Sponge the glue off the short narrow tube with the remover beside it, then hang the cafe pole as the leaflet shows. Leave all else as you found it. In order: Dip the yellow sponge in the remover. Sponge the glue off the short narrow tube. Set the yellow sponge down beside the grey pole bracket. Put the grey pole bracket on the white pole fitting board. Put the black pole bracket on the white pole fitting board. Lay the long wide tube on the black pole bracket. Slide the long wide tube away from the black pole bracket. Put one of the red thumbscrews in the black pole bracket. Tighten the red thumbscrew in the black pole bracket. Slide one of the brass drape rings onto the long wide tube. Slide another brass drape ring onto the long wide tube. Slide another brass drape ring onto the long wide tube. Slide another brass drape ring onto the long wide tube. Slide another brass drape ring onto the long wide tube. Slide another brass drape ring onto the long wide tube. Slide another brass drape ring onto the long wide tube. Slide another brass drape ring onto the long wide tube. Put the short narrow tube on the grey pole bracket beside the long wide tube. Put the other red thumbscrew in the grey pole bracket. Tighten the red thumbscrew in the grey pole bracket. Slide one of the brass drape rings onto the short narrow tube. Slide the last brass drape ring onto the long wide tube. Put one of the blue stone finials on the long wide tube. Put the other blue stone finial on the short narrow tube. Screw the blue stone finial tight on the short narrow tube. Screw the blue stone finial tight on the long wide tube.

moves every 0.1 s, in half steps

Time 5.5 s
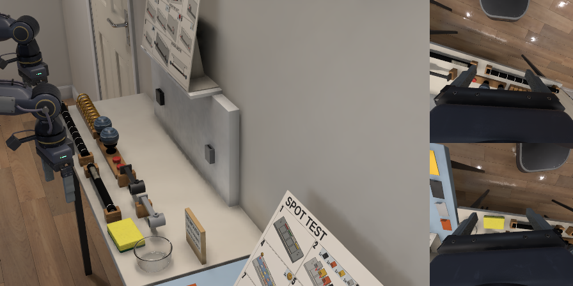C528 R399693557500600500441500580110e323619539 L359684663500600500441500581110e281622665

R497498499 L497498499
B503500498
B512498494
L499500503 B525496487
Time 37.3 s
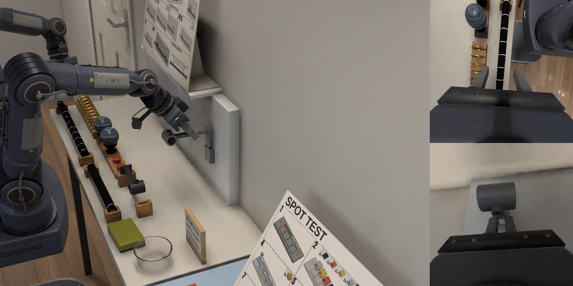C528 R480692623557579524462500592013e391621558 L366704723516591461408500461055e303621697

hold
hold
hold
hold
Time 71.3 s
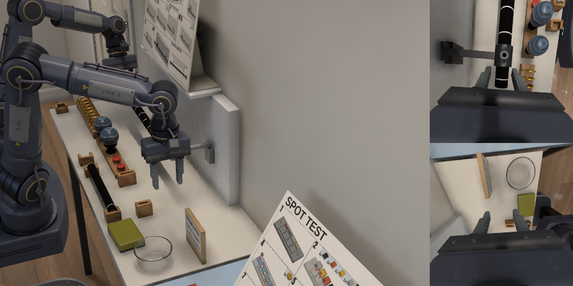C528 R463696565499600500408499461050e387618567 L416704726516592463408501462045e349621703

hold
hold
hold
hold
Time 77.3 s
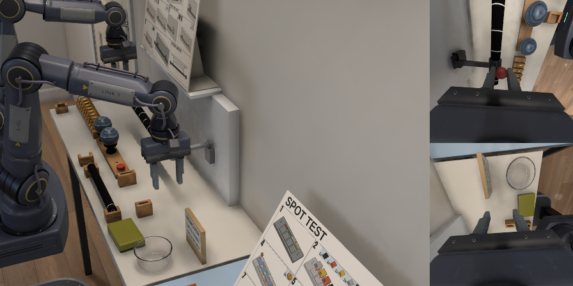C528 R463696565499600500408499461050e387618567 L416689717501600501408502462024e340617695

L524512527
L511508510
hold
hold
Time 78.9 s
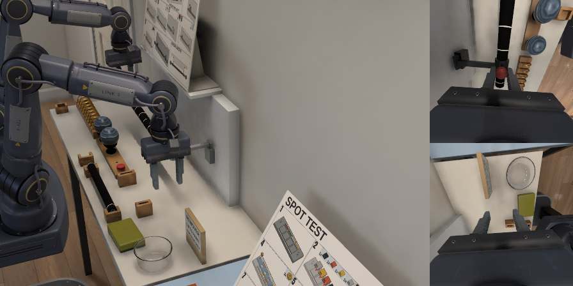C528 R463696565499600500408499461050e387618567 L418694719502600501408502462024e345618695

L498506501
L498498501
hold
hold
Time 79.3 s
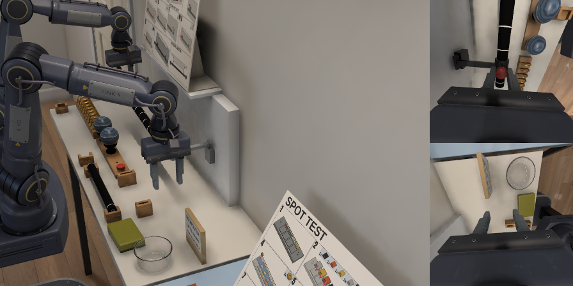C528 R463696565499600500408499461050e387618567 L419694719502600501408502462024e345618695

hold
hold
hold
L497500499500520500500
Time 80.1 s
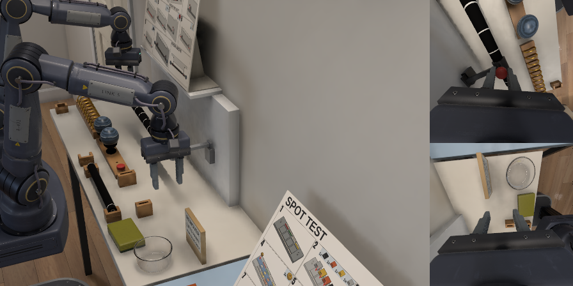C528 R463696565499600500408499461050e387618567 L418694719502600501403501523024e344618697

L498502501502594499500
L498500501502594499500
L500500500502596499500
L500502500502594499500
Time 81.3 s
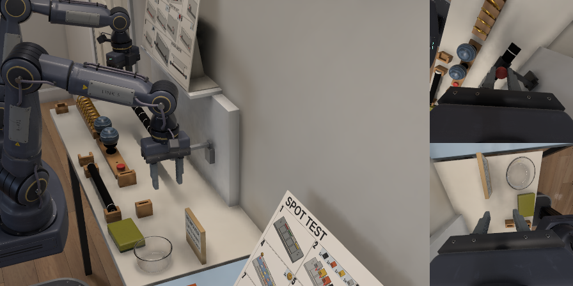C528 R463696565499600500408499461050e387618567 L418694719502600501568498573024e342620703

L499506498500592500500
L499506498500596500500
L499506498500596500500
L499506498500596500500
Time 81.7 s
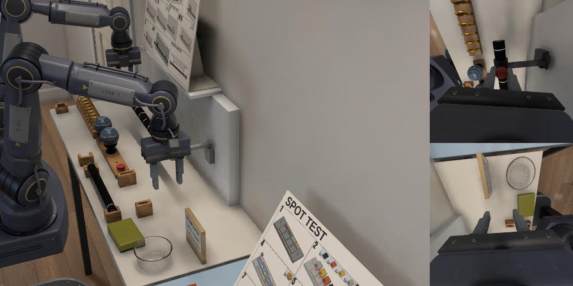C528 R463696565499600500408499461050e387618567 L418694719501600501599498512024e342621705

L499508498500592500500
L499508498500592500500
L499508498500574500500
L499508498500536500500
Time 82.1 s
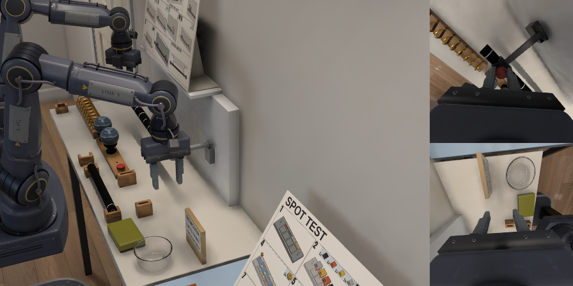C528 R463696565499600500408499461050e387618567 L418694719502600501591499458024e341621706

hold
hold
L498498501500500500500
hold
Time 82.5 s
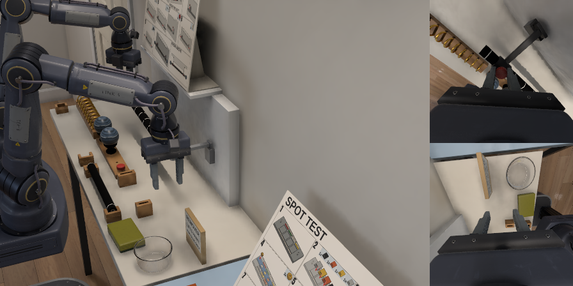C528 R463696565499600500408499461050e387618567 L418694719501600501589500454024e341621706

L497500499
hold
L497500499500500500514
L499504498499500498511
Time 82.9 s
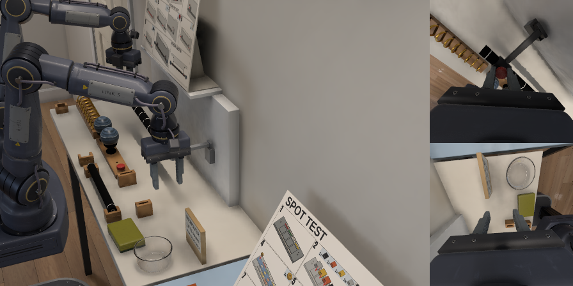C528 R463696565499600500408499461050e387618567 L418694719501600501589500454024e341621706

L499508498499502498500
L497508499
L498502501500498500500
L498498501500464500500
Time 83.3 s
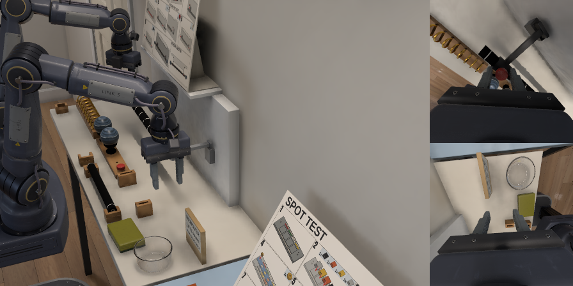C528 R463696565499600500408499461050e387618567 L418695719501600501590499456036e341621707

L499498498499422498500
L499498498499398498500
L497498499499394498500
L498500501497392499500
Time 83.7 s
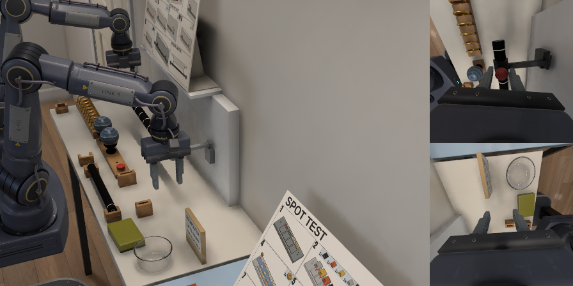C528 R463696565499600500408499461050e387618567 L418695719502600501596498529035e342621705

L497500499497392499500
L497500499497392499500
L497498499499390498500
L498498501500392500500
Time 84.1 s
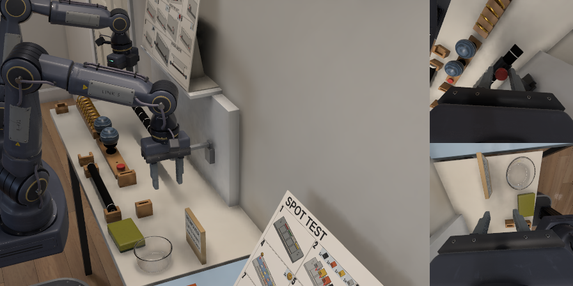C528 R463696565499600500408499461050e387618567 L418695719502600501545498589035e342620703

L499498498497392499500
L499500498497392499500
L497500499499392498500
L498500501499392498500
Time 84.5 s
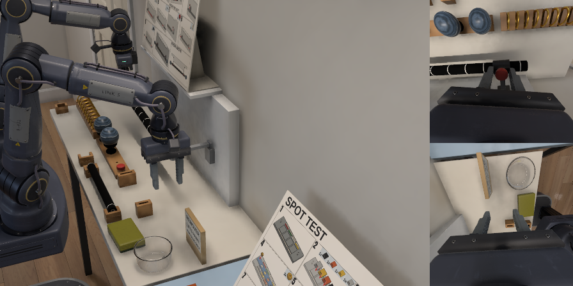C528 R463696565499600500408499461050e387618567 L419695719502600501468499595035e343620701

L498498501497390499500
L497498499497390499500
L497500499499392498500
L499500498499390498500
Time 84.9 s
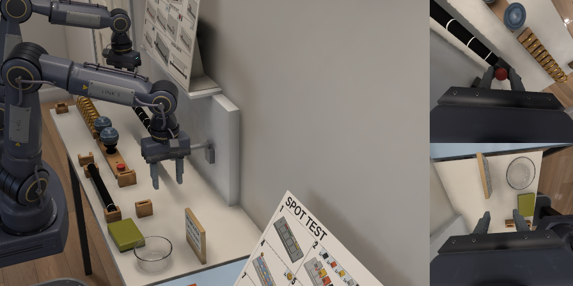C528 R463696565499600500408499461050e387618567 L418695719502600501409501541035e343619699

L499498498497392499480
L498498501497392499500e508496483
L498498501499400498500
L497498499500464500500
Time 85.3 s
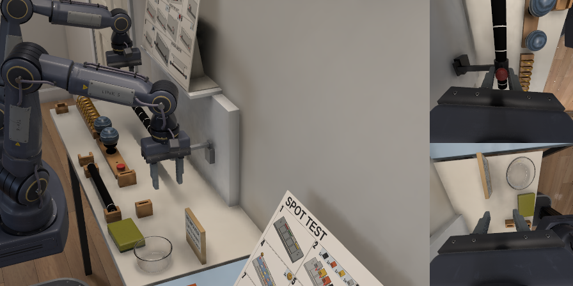C528 R463696565499600500408499461050e387618567 L419695719502600501405502470025e344618696

L497500499500548500500
L497500499501596502500
L498500501503608501500
L498500501501610502500
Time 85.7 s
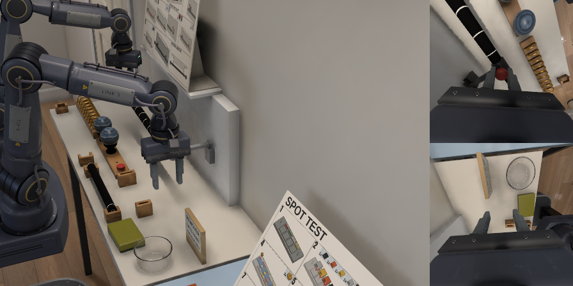C528 R463696565499600500408499461050e387618567 L418695719502600501407501536024e344619698

L498500501501610502500
L498500501502608499500
L498500501502606499500
L498500501502610499500
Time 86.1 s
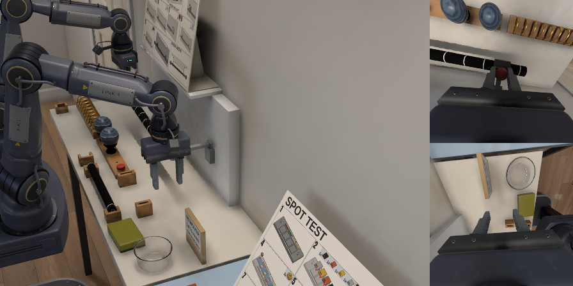C528 R463696565499600500408499461050e387618567 L418695719501600501462500592024e343619701

L500500500502608499500
L500500500502608499500
L500500500502608499500
L500500500502610499500
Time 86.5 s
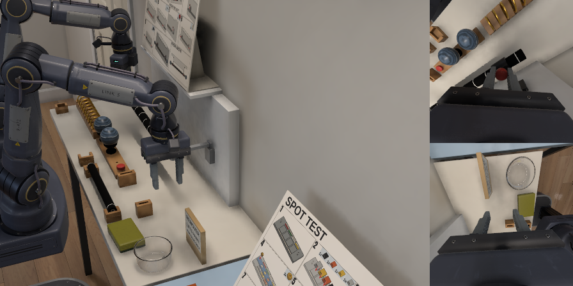C528 R463696565499600500408499461050e387618567 L418695719501600501539499592024e343620703

L500500500502610499500
L499500498502610499500
L499500498502608499500
L499500498500610500500
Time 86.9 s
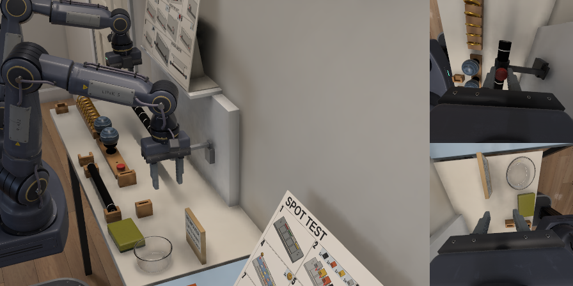C528 R463696565499600500408499461050e387618567 L418695719501600502594499534024e342621705

L499500498500606500514
L497500499499606498511
L497500499499604498500
L497500499499536498500
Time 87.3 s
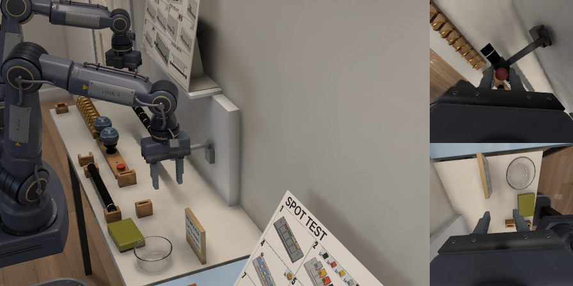C528 R463696565499600500408499461050e387618567 L418695719501600501593499463038e342622707

L499498498499454498500
L500498500499404498500
L500498500499392498500
L497498499499392498500
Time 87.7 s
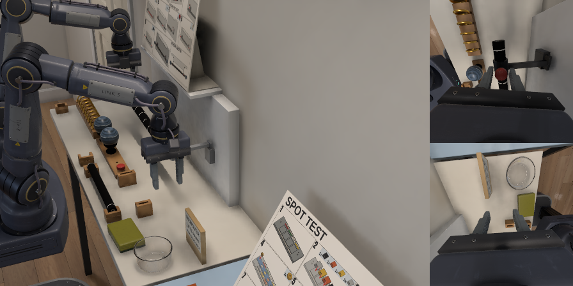C528 R463696565499600500408499461050e387618567 L419695719502600501598498521035e342621706

L497498499499392498500
L497500499497392499500
L497500499497392499500e507496484
L498498501497392499500
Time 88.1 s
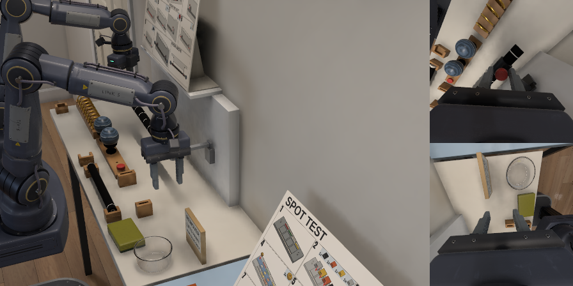C528 R463696565499600500408499461050e387618567 L418695719502600501545498589035e342620703

L497498499499392498500
L498500501499392498500
L497498499497392499500
L497498499497392499500
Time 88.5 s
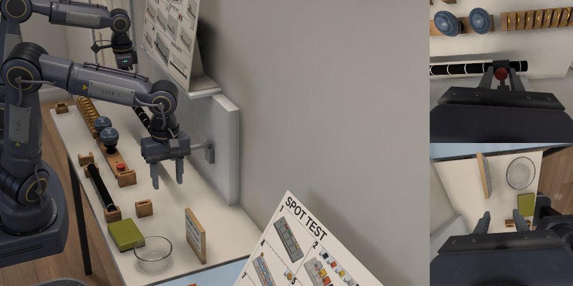C528 R463696565499600500408499461050e387618567 L418695719502600501467500594035e343620701

L497500499499390498500
L500500500499390498500
L500498500497394499500
L497498499497394499500
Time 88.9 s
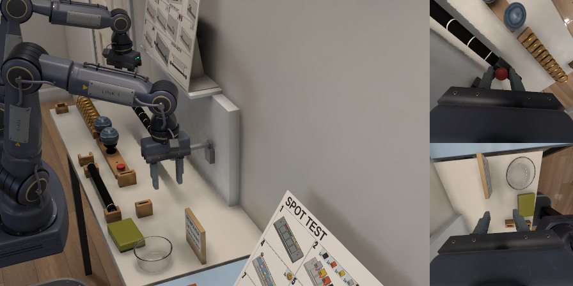C528 R463696565499600500408499461050e387618567 L419695719502600501409501541035e343619699

L497500499497390499480
L497500499499390498500
L498498501499400498500
L497498499500466500500
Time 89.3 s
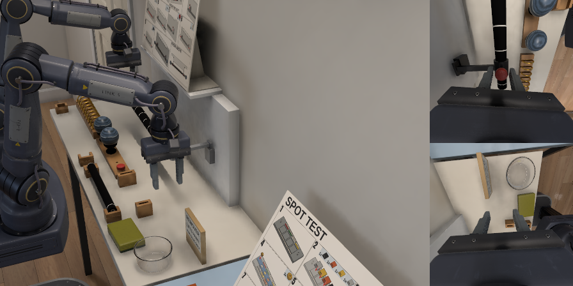C528 R463696565499600500408499461050e387618567 L419695719502600501405502470031e344619697

L497498499500552500500
L498500501501600502500
L498500501503612501500
L498500501503612501500
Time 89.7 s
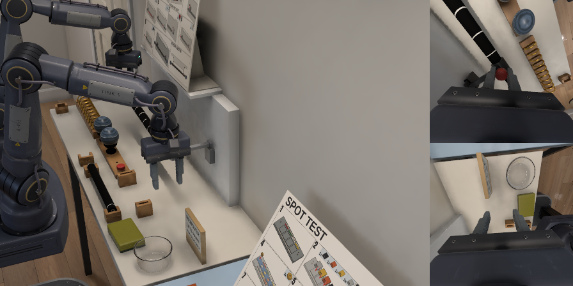C528 R463696565499600500408499461050e387618567 L418695719502600501408501539024e344619699

L498500501503614501500
L498500501502612499500
L498500501502614499500
L498498501503614501500
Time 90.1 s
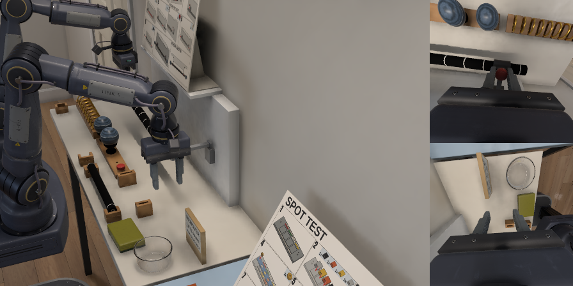C528 R463696565499600500408499461050e387618567 L418695719501600501458500591024e343620701

L500498500502612499500
L500500500502612499500
L498500501502612499500
L498498501502612499500
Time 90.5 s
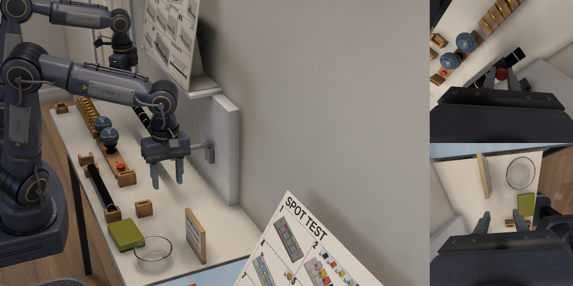C528 R463696565499600500408499461050e387618567 L418695719501600501548499587024e342620703

L497498499502614499514
L499498498502612499511
L499498498502608499500
L499498498502576499500
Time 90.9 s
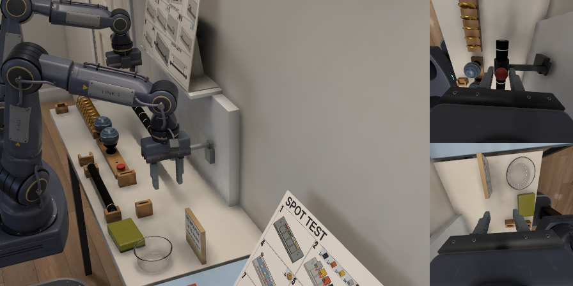C528 R463696565499600500408499461050e387618567 L419695719501600501596499527035e342621706

L498500501502532499500
L498500501
hold
hold
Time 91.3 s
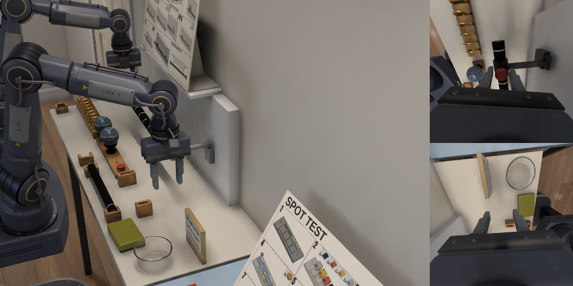C528 R463696565499600500408499461050e387618567 L419695719502600501598498520035e342621706

hold
hold
L497498499500496500500
L497498499497462499500
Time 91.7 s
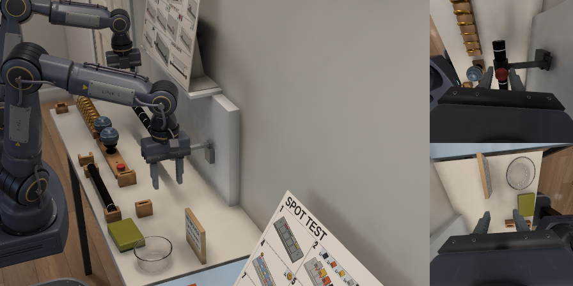C528 R463696565499600500408499461050e387618567 L418695719501600501597498524035e342621706

L497498499497422499500
L498500501499404498500
L500500500499400498500
L499498498499400498500e507494484
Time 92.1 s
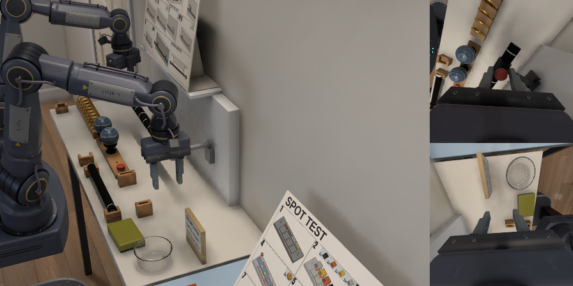C528 R463696565499600500408499461050e387618567 L419695719502600501559498581035e342621704

L497498499497398499500
L497498499497398499500
L498500501497398499500
L499500498500400500500
